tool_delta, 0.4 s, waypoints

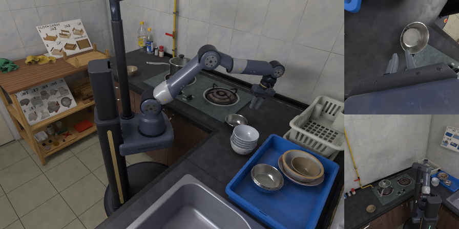R 460 672 1006, -22 97 -1, -97 -22 -3, 22. Base. Camera 818, 1 59 81, 100 -2 0

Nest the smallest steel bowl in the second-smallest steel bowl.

R500499589501499500500 B500500500
